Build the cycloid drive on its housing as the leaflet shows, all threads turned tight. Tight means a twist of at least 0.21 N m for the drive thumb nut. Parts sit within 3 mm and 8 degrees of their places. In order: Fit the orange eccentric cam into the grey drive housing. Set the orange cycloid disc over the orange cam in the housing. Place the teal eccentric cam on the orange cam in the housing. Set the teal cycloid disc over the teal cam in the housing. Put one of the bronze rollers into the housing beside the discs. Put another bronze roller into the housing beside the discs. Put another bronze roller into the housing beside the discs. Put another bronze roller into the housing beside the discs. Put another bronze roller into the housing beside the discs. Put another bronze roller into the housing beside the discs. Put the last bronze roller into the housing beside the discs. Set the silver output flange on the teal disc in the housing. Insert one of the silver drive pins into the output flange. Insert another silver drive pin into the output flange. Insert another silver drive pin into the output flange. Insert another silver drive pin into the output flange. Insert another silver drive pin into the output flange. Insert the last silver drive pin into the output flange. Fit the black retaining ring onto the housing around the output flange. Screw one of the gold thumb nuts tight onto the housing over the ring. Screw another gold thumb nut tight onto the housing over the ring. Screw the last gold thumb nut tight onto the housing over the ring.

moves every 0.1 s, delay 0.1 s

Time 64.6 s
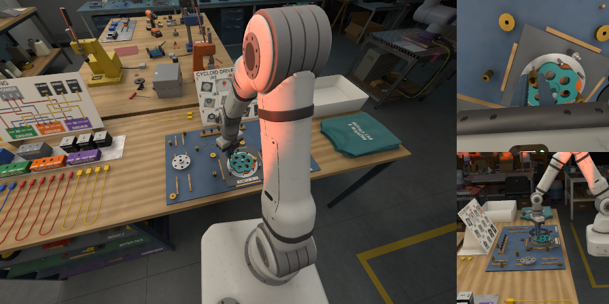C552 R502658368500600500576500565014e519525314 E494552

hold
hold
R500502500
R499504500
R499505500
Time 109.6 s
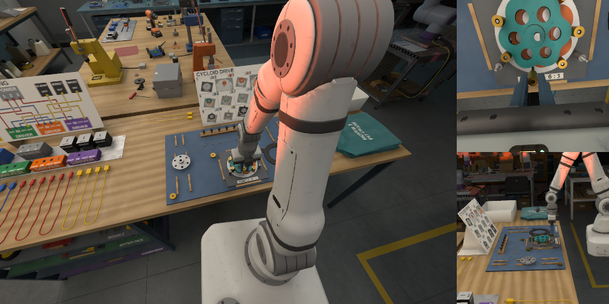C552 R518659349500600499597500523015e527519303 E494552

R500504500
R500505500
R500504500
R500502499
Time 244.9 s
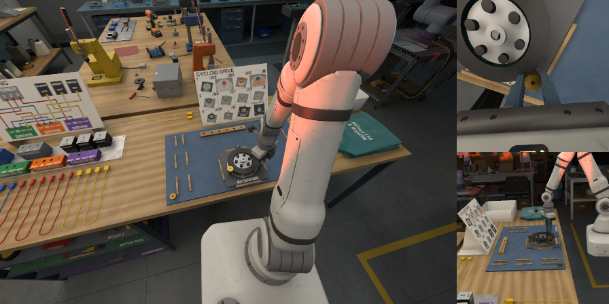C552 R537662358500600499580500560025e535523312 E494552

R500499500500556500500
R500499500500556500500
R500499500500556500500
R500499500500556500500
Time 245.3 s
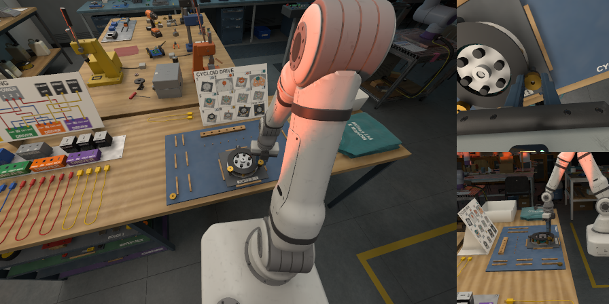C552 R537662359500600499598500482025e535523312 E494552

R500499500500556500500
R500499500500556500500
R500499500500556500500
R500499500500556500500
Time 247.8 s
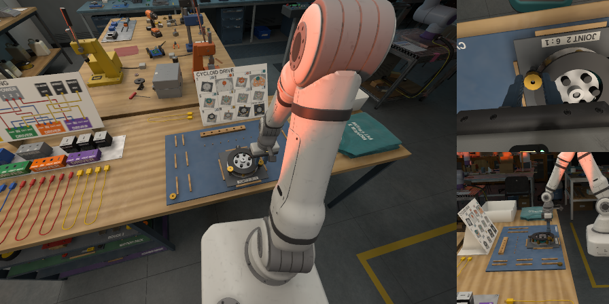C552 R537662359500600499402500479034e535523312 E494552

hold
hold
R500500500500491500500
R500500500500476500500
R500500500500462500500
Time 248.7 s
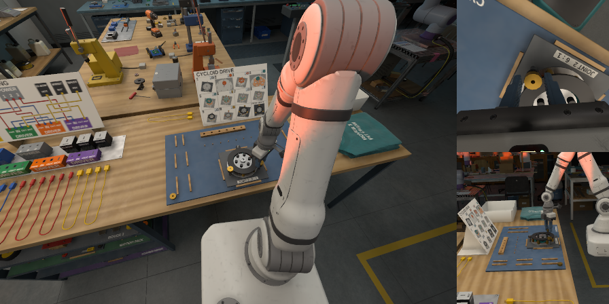C552 R537662359500600499440500420035e535522312 E494552

R500500499500444500500
R500500499500444500500
R500500500500445500500
R500500500500445500500
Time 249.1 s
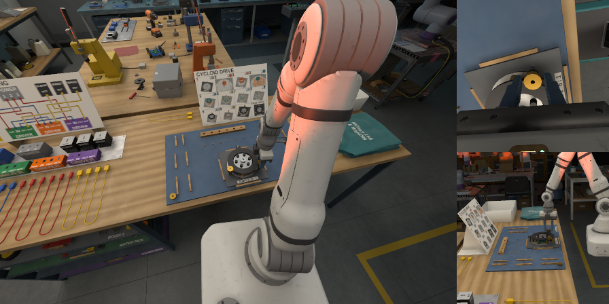C552 R537662358500600499518499402035e535522312 E494552

R500500500500444500500
R500500500500444500500
R500499500500444500500
R500499500500445500500
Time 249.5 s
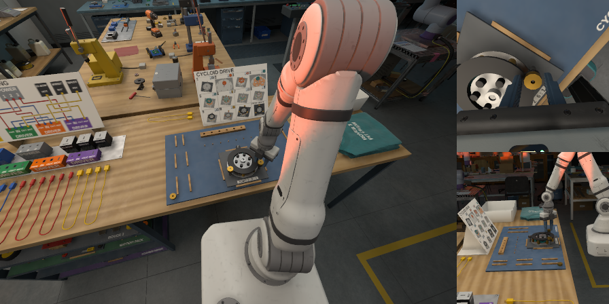C552 R537662359500600500584500446035e535522312 E494552

R500500500500445500500
R500500500500444500500
R500500500500444500500
R500500499500444500500
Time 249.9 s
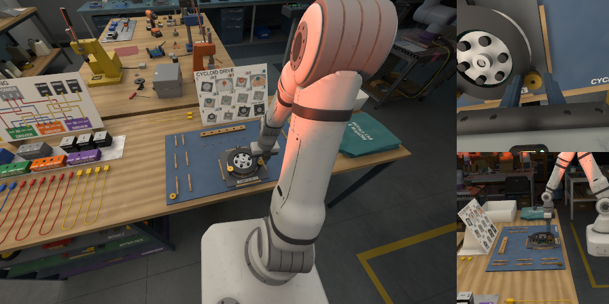C552 R537662359500600499597501525035e535522312 E494552

R500500499500444500500
R500500500501444500500
R500500500501445500500
R500499500500445499500
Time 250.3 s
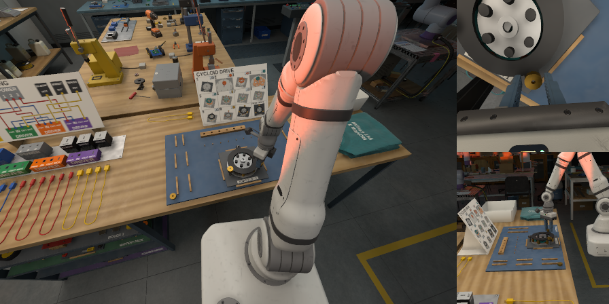C552 R537662358499600499547501588035e536522312 E494552

R500499500500444499500
R500500500500444500500
R501500500500445500500
R501500500500449500500
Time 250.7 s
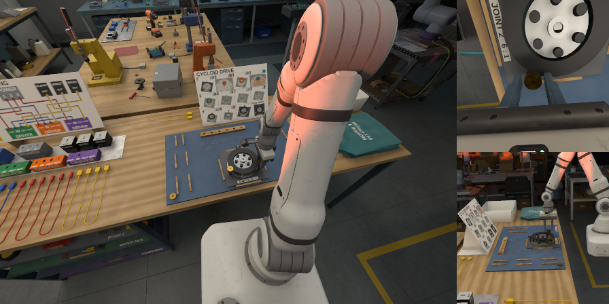C552 R537662358500600499468501595035e535522312 E494552

R500500500500455500500
R500500500500468500500
R500500500500485500500
hold
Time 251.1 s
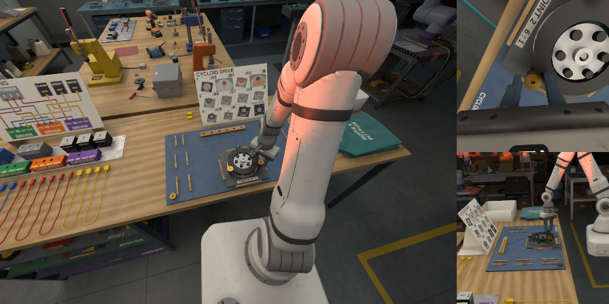C552 R537662358500600499417501556035e535522312 E494552

hold
hold
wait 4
R500500499500500500465
hold
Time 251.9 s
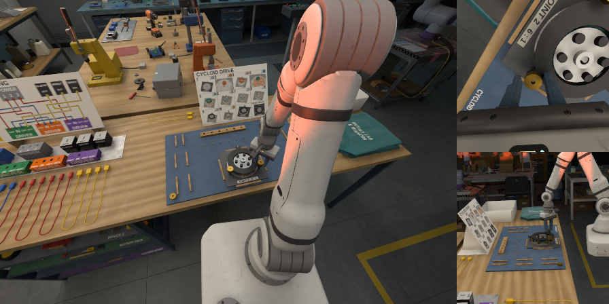C552 R537662358500600499416501554035e535522312 E494552

R500500500
hold
hold
hold
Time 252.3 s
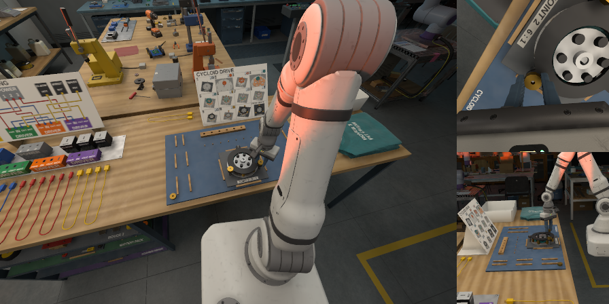C552 R537662358500600499416501554025e535522312 E494552

R501500500500508500500
R501500500500523500500
R501500500500538500500
R501500500500549500500
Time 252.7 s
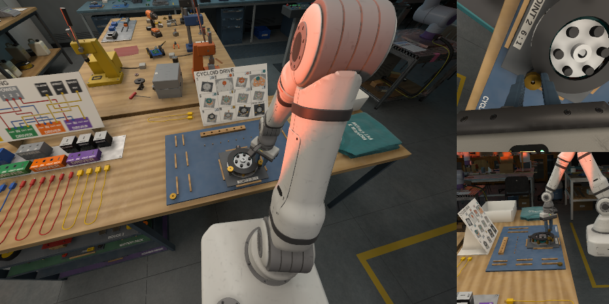C552 R537662358500600499429501571025e536522312 E494552

R501500500500555500500
R501500500500556500500
R501500499500556500500
R501500499500556500500
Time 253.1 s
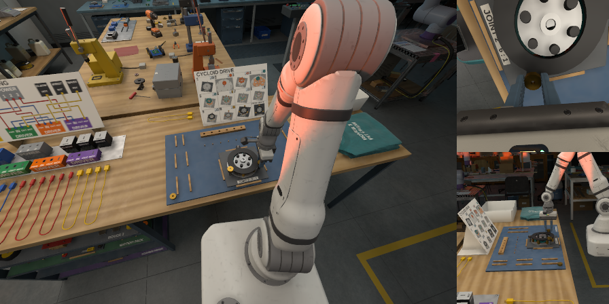C552 R537662358500600499500501600025e536522312 E494552

R501500499500557500500
R501500499500557500500
R500500499500556500500
R500500499500556500500
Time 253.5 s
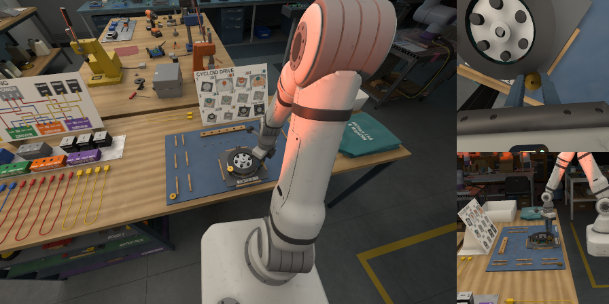C552 R537662359500600499574500567025e535523312 E494552

R500500499500557500500
R500500499500557500500
R500500499500556500500
R500500499500556500500
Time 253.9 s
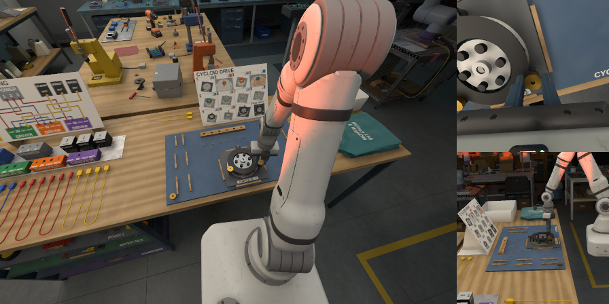C552 R537662359500600499600500492025e535523312 E494552

R500500499500556500500
R500500499500556500500
R499499499500556500500
R499499499500556500500
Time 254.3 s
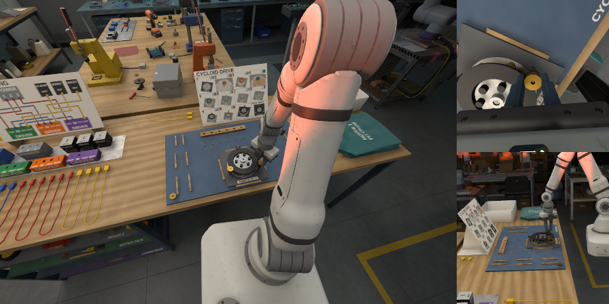C552 R537662359500600499561499421025e535523312 E494552

R499499499500555500500
R499499499500555500500
R499499500500556500500
R499499500500556500500
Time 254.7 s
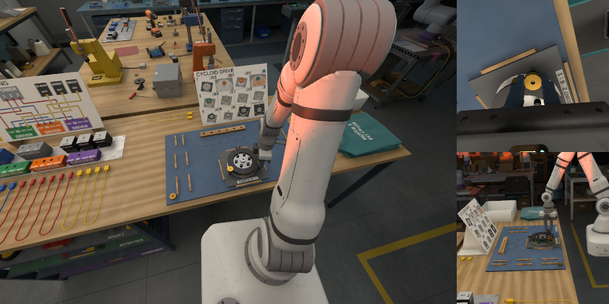C552 R537662358500600499484499401025e535523312 E494552

R499499500500556500500
R500499500500556500500
R500499500500552500500
R500499500500544500500
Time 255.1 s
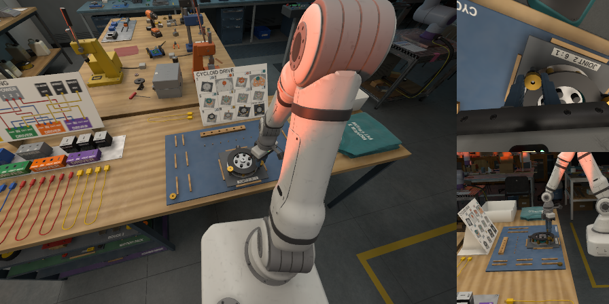C552 R537662358500600499417500445025e535523312 E494552

R500499500500531500500
R500499500500515500500
hold
hold
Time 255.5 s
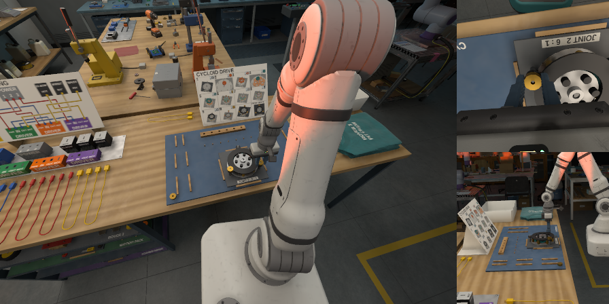C552 R537662358500600499402500479025e535523312 E494552

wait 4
R500498500
hold
hold
R500498500500500500510
hold
hold
R500499500
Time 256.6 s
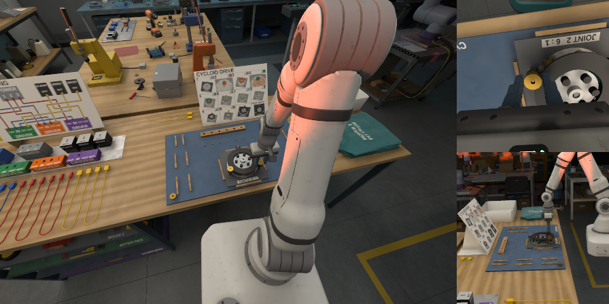C552 R537662358500600499402500478034e535522312 E494552

R500500500500492500500
R500500500500477500500
R500500500500462500500
R500500500500451500500
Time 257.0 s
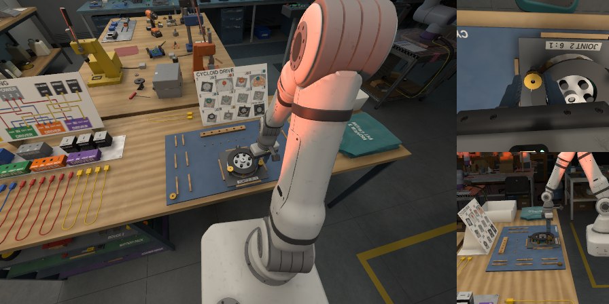C552 R537662359500600499410500457035e535522312 E494552

R500500500500446500500
R500500500500444500500
R500500500500444500500
R500500500500444500500
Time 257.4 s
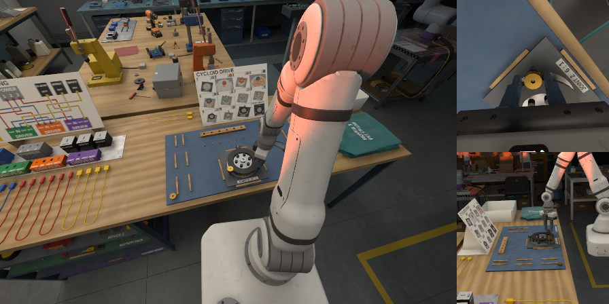C552 R537662359500600499468500405035e535522312 E494552

R500500499500444500500
R500500499500444500500
R500500500500444500500
R500500500500444500500
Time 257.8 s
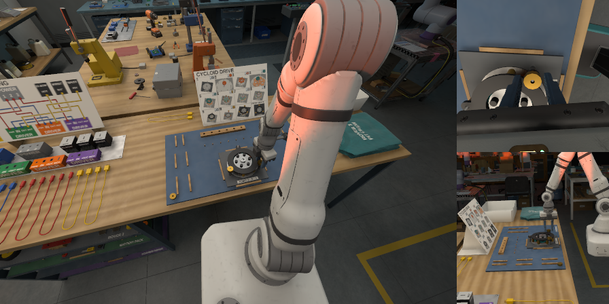C552 R537662358500600500548500412035e535522312 E494552

R500499500500444500500
R500499500500444500500
R500500500500444500500
R500500500500443500500
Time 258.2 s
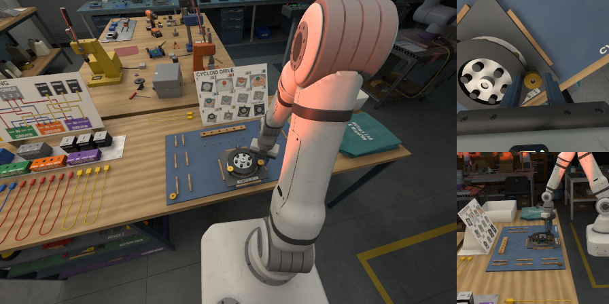C552 R537662359500600500597500476035e535522312 E494552

R500500500500443500500
R500500500500444499500
R500500499500444499500
R500500499500444500500
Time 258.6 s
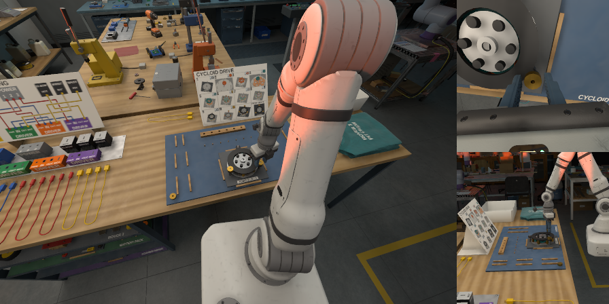C552 R537662359500600499583500556035e535522312 E494552

R500499500500444500500
R500500500500444500500
R500500500500448500500
R500500500500455500500
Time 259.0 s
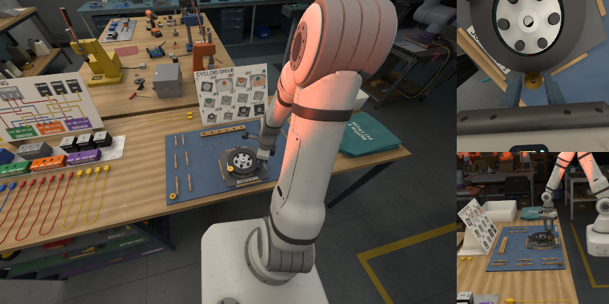C552 R537662358500600499516501599035e535522312 E494552

R500499500500468500500
R500500500500485500500
hold
hold
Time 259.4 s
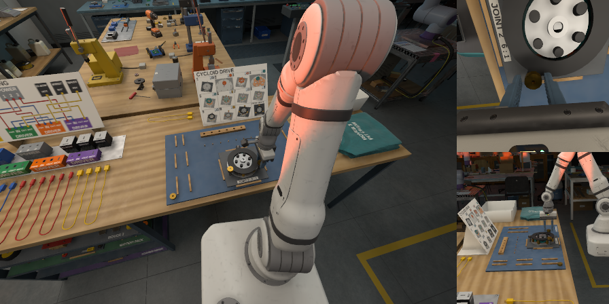C552 R537662358500600499478501598035e535522312 E494552

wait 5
R500500499500500500465
hold
R500500500
hold
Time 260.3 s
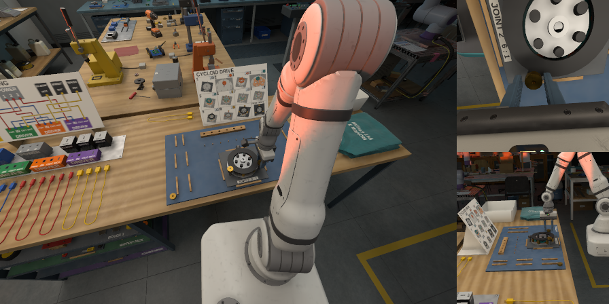C552 R537662358500600499478501598029e535522312 E494552

hold
hold
R500500499500509500500
R500500499500524500500
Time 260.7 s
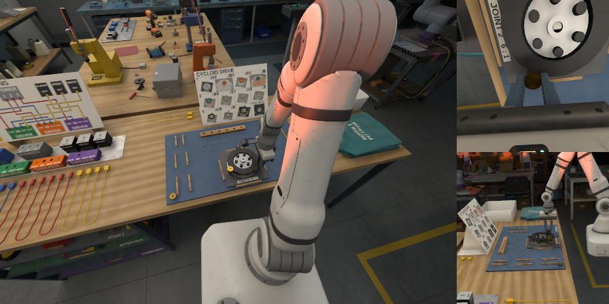C552 R537662358500600499480501598025e535522312 E494552

R500500499500539500500
R500500499500550500500
R500500499500556500500
R500500499500558500500
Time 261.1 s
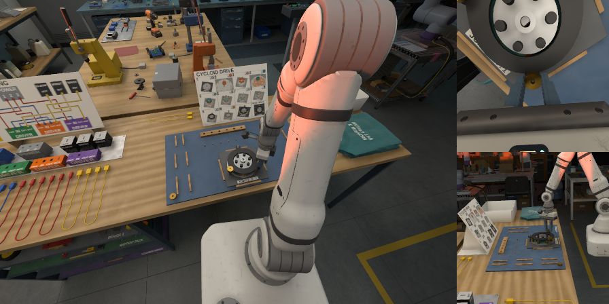C552 R537662358500600499539501592025e535522312 E494552

R500500499500558500500
R500500499500558500500
R500500499500558500500
R500500499500558500500
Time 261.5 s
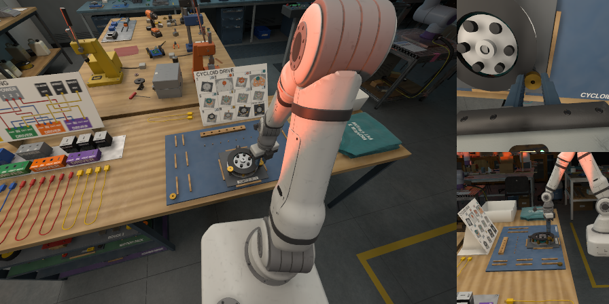C552 R537662358500600499595500532025e535522312 E494552

R500500499500558500500
R500500499500558500500
R500500499500558500500
R500500499500558500500
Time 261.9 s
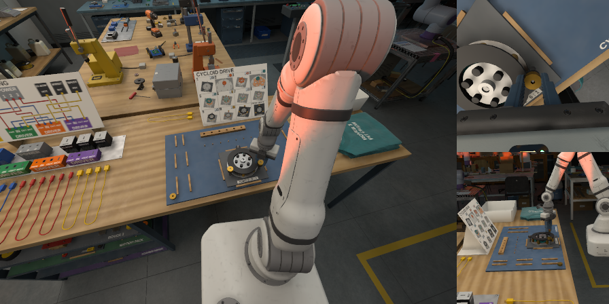C552 R537662359500600499586499450025e535522312 E494552

R500500499500558500500
R500500499500558500500
R500499499500558500500
R500499500500558500500
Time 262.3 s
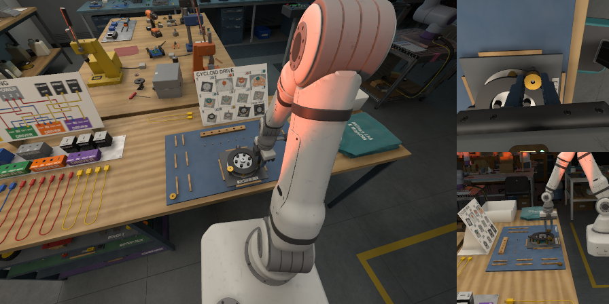C552 R537662358500600499519499402025e535523312 E494552

R500499500500558500500
R500499500500558500500
R500499500500554500500
R500499500500547500500
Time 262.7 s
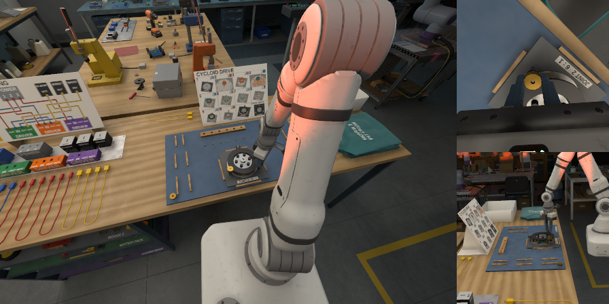C552 R537662358500600499440499420025e535523312 E494552

R500499500500534500500
R500499500500517500500
hold
hold
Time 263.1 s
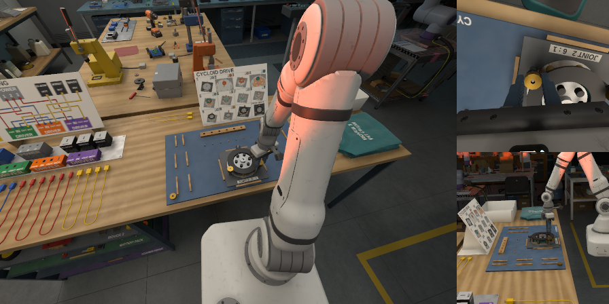C552 R537662358500600499414500448027e535523312 E494552

R500500500501502500511
hold
R500500500500501500500
hold
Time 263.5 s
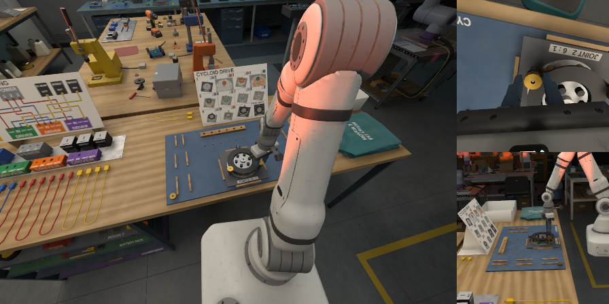C552 R537662359500600500414500449036e535522312 E494552

hold
hold
R500496499
R500492499
R498489499500497500500
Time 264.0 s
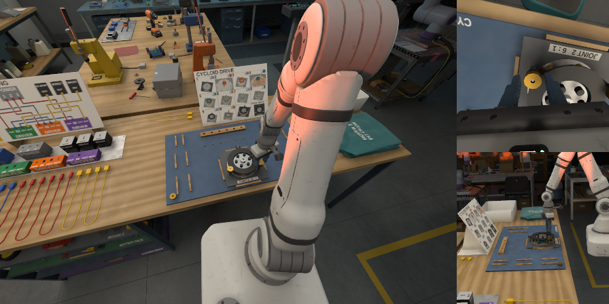C552 R537661358500600499414500450037e535522311 E494552

R494489498500492500500
R486492495500481500500
R478496492500470500500
R471499489500461500500
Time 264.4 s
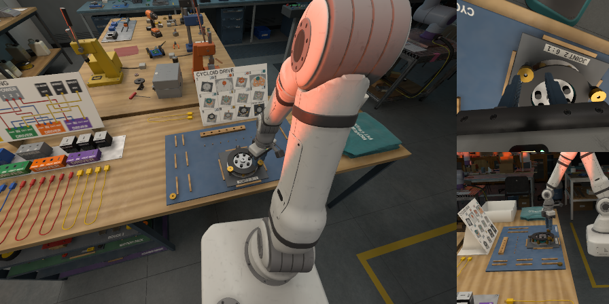C552 R533657357500600499425500433037e534520307 E494552

R466499488500455500500
R464499487500452500500
R464500487500452500500
R464500487500452500500
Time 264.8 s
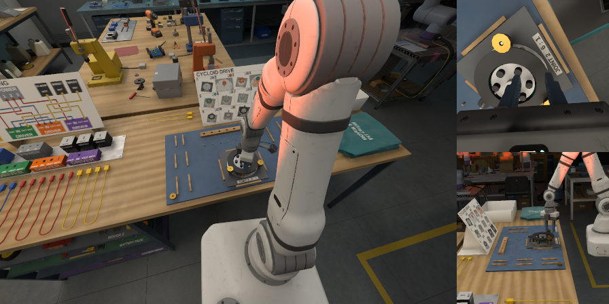C552 R519657352501600500483500401037e528519303 E494552

R464500487500452501500
R464500486499452501500
R465500487499452500500
R464499487500452500500
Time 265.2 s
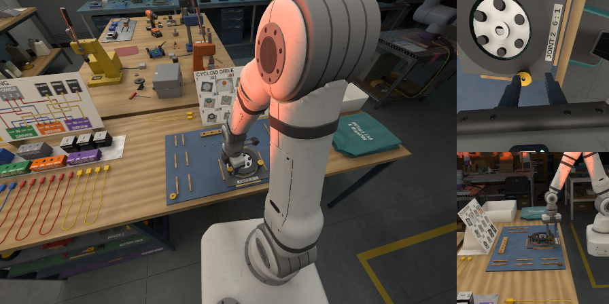C552 R503657346501600500552499414037e522519301 E494552

R464499487500451501500
R465500486500451501500
R465500487500452500500
R464500487500452500500
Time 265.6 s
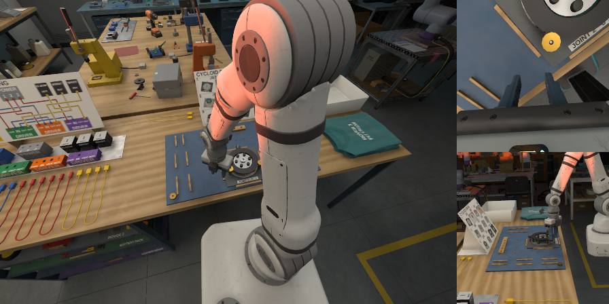C552 R488657340501600500595499470037e516519299 E494552

R464500487499452500500
R465500486499452501500
R464499487500452501500
R464499487500452500500
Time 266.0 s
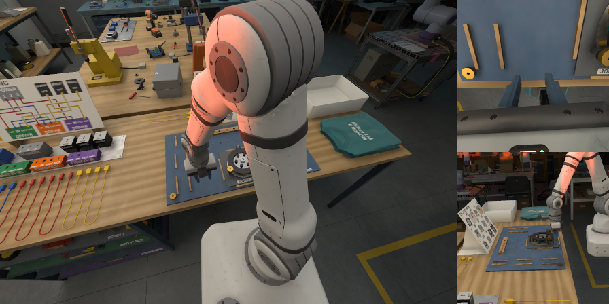C552 R473657334500600500592500540037e509520297 E494552

R465500487500452500500
R465501487499452500500
R465502487500452501500
R465508486500452501500
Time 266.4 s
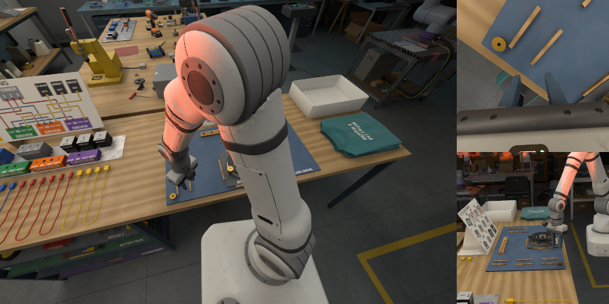C552 R458657329501600500543500590037e501522296 E494552

R466514487500453500500
R470520489500459500500
R476522492500468500500
R486518495500480501500
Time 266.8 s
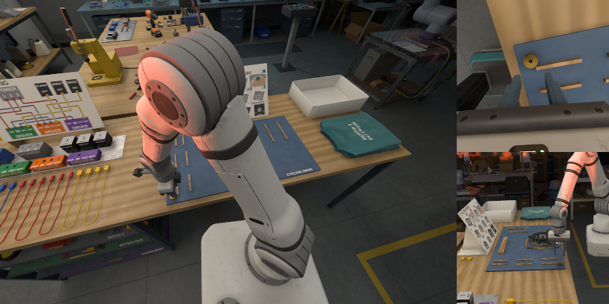C552 R445664324501600500480500598037e491527296 E494552

R494512497500490501500
R498505499
hold
hold
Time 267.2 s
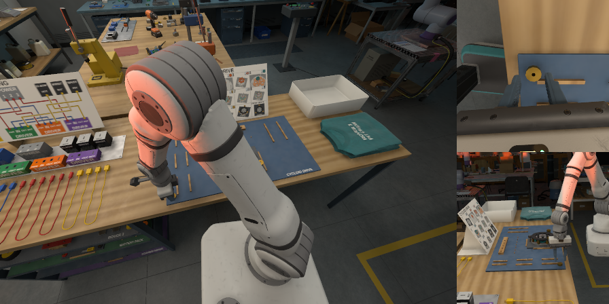C552 R442668323500600500466500594037e485531298 E494552

hold
R500507501500500504500
R499514501500500508500
R499515501
R499512501501500502500
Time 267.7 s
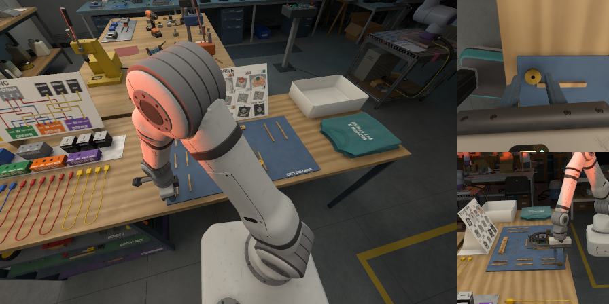C552 R441671323495600500466498594037e484531299 E494552

R499507500
hold
hold
R500500499500500500462
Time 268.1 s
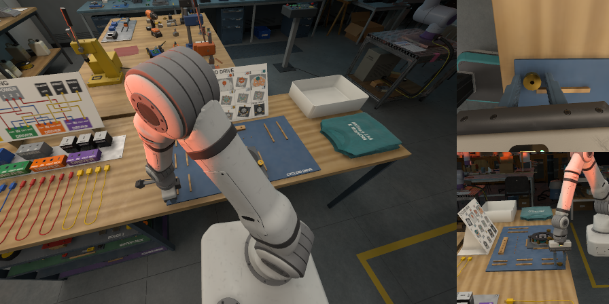C552 R441675323493600501467497594037e482533300 E494552

hold
hold
hold
hold
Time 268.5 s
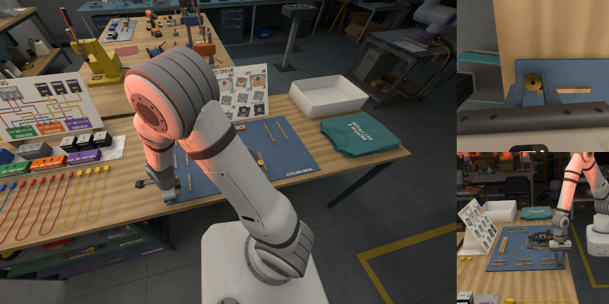C552 R441675323493600501467497594025e482533300 E494552

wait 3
R500495500
R501489501
R504478503500499500500
R508469507500496500500
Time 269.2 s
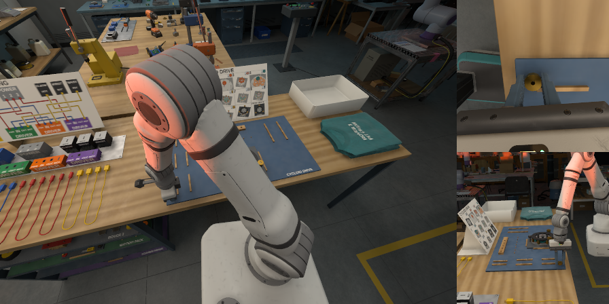C552 R441673323493600501467497594025e484532300 E494552

R519467515500491500500
R530471525500486499500
R538480533500482499500
R543490538500479499500
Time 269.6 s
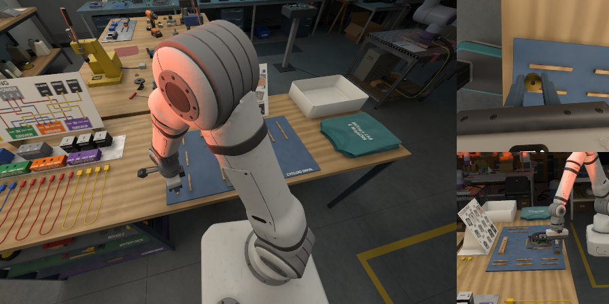C552 R449660329493600499455497589025e496525298 E494552

R546496540500478499500
R548499540501478499500
R548500540501477499500
R547501540501477499500
